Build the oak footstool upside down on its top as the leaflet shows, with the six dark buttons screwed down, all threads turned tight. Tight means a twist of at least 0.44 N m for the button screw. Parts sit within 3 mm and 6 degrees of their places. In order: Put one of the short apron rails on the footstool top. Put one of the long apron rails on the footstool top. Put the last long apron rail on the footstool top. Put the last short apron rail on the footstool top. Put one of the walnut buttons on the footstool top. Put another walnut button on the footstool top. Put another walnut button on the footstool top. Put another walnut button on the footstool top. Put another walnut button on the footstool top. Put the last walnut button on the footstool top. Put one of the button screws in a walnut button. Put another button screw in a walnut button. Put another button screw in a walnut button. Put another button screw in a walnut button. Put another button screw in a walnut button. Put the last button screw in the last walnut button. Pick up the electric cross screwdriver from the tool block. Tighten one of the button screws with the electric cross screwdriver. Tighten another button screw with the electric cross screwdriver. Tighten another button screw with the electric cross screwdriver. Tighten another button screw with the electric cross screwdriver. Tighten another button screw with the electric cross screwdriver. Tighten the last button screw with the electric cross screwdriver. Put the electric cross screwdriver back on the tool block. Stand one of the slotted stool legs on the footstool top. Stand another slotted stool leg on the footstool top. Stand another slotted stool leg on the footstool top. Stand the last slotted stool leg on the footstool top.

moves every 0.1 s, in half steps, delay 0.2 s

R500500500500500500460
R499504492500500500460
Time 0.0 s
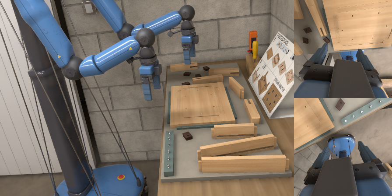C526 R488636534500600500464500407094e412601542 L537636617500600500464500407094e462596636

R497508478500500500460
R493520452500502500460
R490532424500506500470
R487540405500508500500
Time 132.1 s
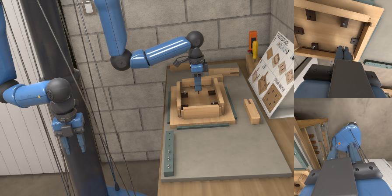C526 R419650468500600500400500490040e354604513 L542654573501600502492502400008e463605565

L561518602
L554536591503500500500
L545550577
L528550546
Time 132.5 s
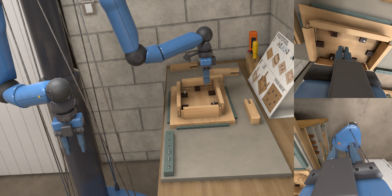C526 R419650468500600500400500490040e354604513 L555659595500600503492503400008e478603571

L511538518
L502520504
L500506500501500498500
hold
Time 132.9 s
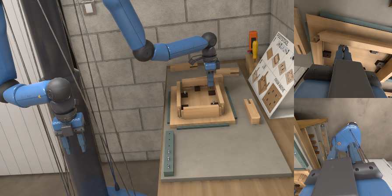C526 R419650468500600500400500490040e354604513 L559667601501600503492503400008e483601573

hold
hold
L500506500
L498510499502500501500
L498510499
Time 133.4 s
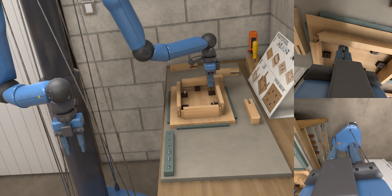C526 R419650468500600500400500490040e354604513 L559668601501600504492504400008e483602573

L500510500
L500510500
L500512500
hold
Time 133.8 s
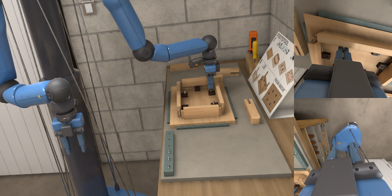C526 R419650468500600500400500490040e354604513 L558670601500600504492504400008e483601573

hold
hold
hold
L498504499
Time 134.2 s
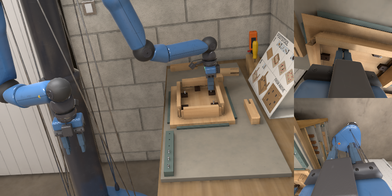C526 R419650468500600500400500490040e354604513 L558672601501600504492504400008e483601573

L497510500
L499510502
L500508500
L500508500
L500508500
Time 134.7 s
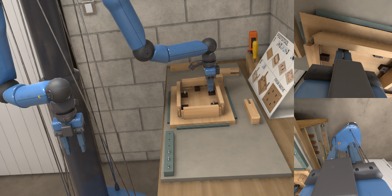C526 R419650468500600500400500490040e354604513 L558673601501600504492504400008e483601573

L500504500
hold
hold
L500502500499500502514
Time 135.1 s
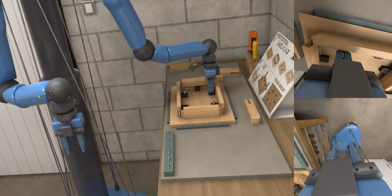C526 R419650468500600500400500490040e354604513 L558674601501600504492504400008e484601573

hold
hold
hold
hold
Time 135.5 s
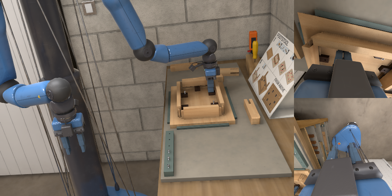C526 R419650468500600500400500490040e354604513 L558674601500600504492504400008e484601573

hold
L500500500
hold
hold
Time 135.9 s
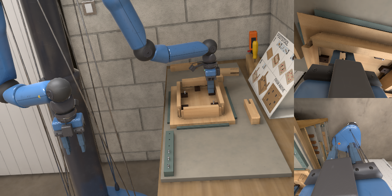C526 R419650468500600500400500490040e354604513 L558675601500600504492504400022e484601573

L498482499
L496462495500500500503
L487444475500504500500
L472436448500508500500
L455448421500518500500
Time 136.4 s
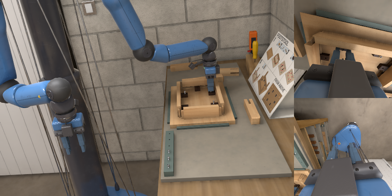C526 R419650468500600500400500490040e354604513 L558669600500600504491504400022e481602572

L445470400499528502500
L439486391498540503500
L439494391498548503500
L438500393499550502500
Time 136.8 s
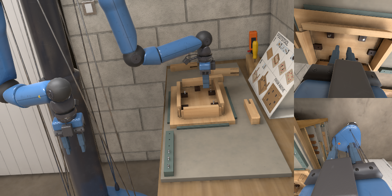C526 R419650468500600500400500490040e354604513 L548659581501600504475504403025e467605566

L438502393499552502500
L439502391498554503500
L439500391498552503500
L439500391498552503500
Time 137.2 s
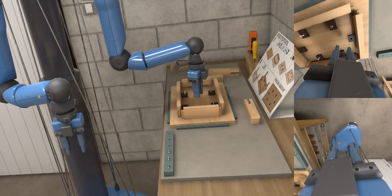C526 R419650468500600500400500490040e354604513 L535659558501600503440503420025e454606565

L439502391496554502500
L439502391496554502500
L438502390496552502500
L439502391496552502500
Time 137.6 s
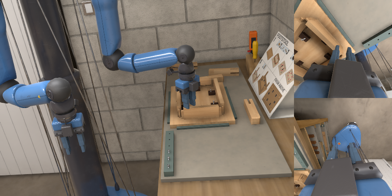C526 R419650468500600500400500490040e354604513 L521659534501600502413502450025e450605569

L439504391499552502500
L439512391499548502500
L441520392496542502500
L447538404496532502500
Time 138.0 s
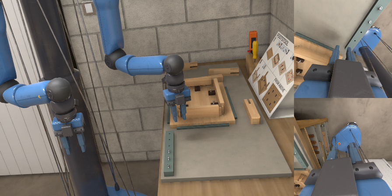C526 R419650468500600500400500490040e354604513 L508660510501600502401501487025e455606567

L455552421497520500500
L472550451499510502500
L489540479499506502500
L495522494
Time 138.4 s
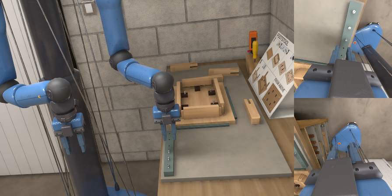C526 R419650468500600500400500490040e354604513 L498669491500600501400500507025e459605560

L498506499
hold
hold
L500512500
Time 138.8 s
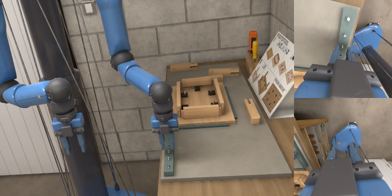C526 R419650468500600500400500490040e354604513 L497673490500600500400500509025e460605560

L503524500
L503528500498498499500
L500524500
L499514502
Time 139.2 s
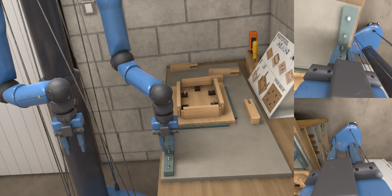C526 R419650468500600500400500490040e354604513 L497676490500600500400500509025e460605560

L500504500
hold
hold
L500504500500500500475
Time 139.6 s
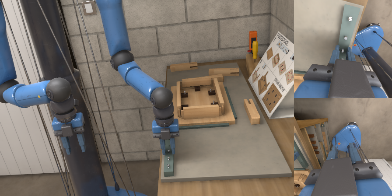C526 R419650468500600500400500490040e354604513 L497678490500600499400500508025e460605559

hold
hold
hold
hold
hold
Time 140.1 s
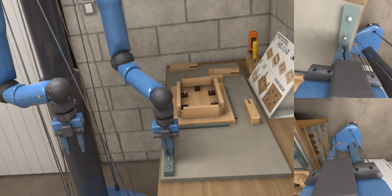C526 R419650468500600500400500490040e354604513 L497678490500600500400500508008e460605559

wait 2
L503488500
L502468501
L504436505
L508412513
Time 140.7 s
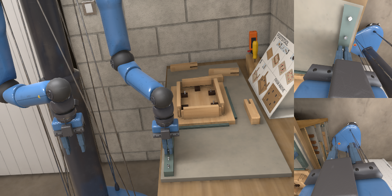C526 R419650468500600500400500490040e354604513 L497676490500600499400500508008e460606560

L519406532
L530412553502500501500
L546430572502500504500
L555452587
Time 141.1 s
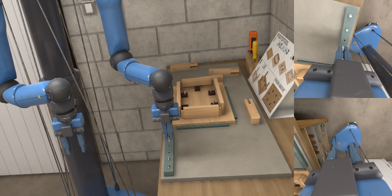C526 R419650468500600500400500490040e354604513 L500658495500600499400500508008e458606564

L559472595
L561486599
L562494600502500501500
L562500600503500502500
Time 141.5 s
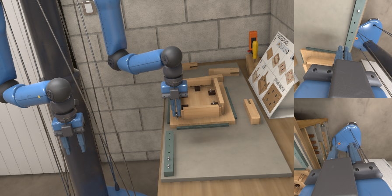C526 R419650468500600500400500490040e354604513 L512648514498600499400498508008e454606567

L562506600
L562512597
L560526596502500501500
L557542591503500502500
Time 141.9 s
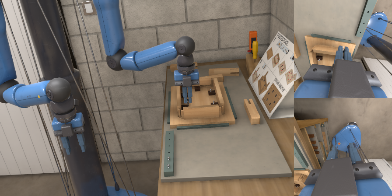C526 R419650468500600500400500490040e354604513 L526649536497600499400497508008e456606565

L546562572
L531574551
L517562528
L504542511
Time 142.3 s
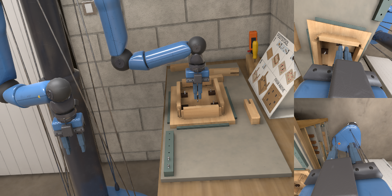C526 R419650468500600500400500490040e354604513 L537660553495600500400495508008e461606564

L500520503
hold
L500500500
hold
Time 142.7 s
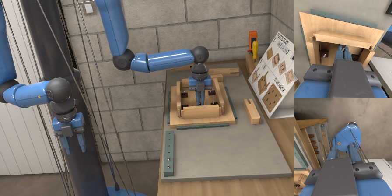C526 R419650468500600500400500490040e354604513 L538667555496600501400496508008e461605564

hold
L498506499
L498512496499500502500
L497512498
L498510499
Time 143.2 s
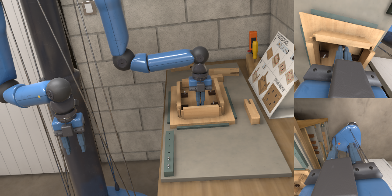C526 R419650468500600500400500490040e354604513 L538668555495600501400495508008e461605564

L500510500
L502512501
hold
hold
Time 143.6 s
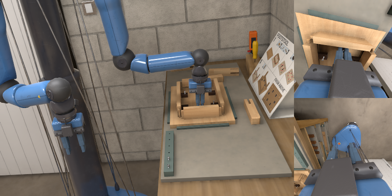C526 R419649468500600500400500490040e354603513 L538670555495600500400495508008e462605564

hold
L500504500
L499496502
L499494502
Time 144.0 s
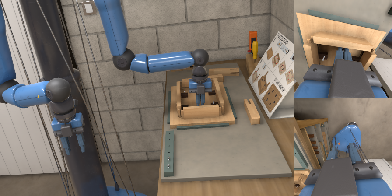C526 R418650468500600500400500490040e354604513 L538670555495600500400495508008e462605564

L499496502
hold
L499504502
L500510500
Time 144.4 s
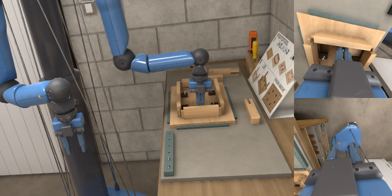C526 R419650468500600500400500490040e354604513 L538670555495600500400495508008e461606564

L500512500
hold
hold
hold
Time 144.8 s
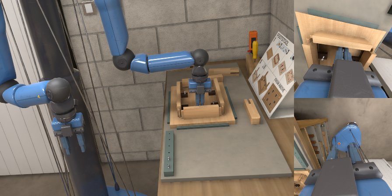C526 R418649468500600500400500490040e354603513 L538670555495600500400495508008e462605564

L500504500
L500496500
L503494500
L504496498
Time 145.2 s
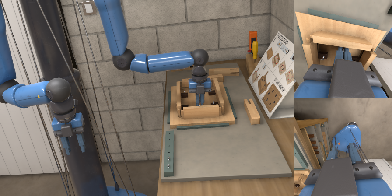C526 R419650468500600500400500490040e354604513 L538670555495600500400495508008e461606564

L501500498
L500502500
L500508500
L500512500
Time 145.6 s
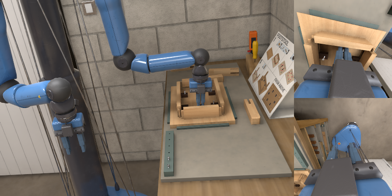C526 R419650468500600500400500490040e354604513 L538670555495600500400495508008e462605564

L500508500
hold
hold
L502504501
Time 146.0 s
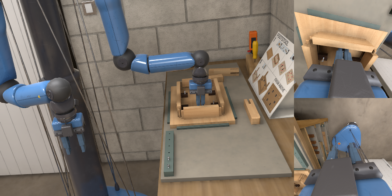C526 R419650468500600500400500490040e354604513 L538672555495600500400495508008e462605564

L500510503
L500510503
L502508501
L500508500
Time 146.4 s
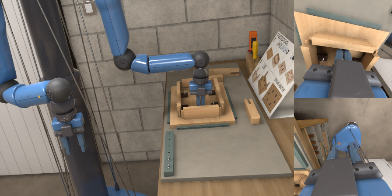C526 R419650468500600500400500490040e354604513 L538673555495600500400495508008e462605564

L500508500
hold
hold
hold
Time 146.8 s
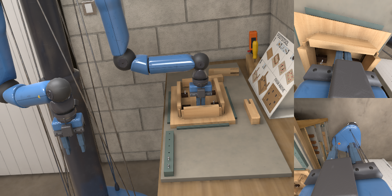C526 R419650468500600500400500490040e354604513 L538675555495600500400495508008e462605564

L502502501500500500514
hold
hold
hold
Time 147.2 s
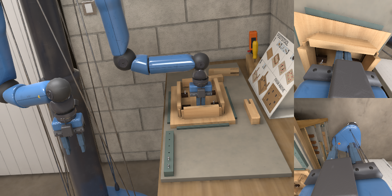C526 R419650468500600500400500490040e354604513 L538675555495600500400495508013e462605564

L500500500
hold
hold
hold
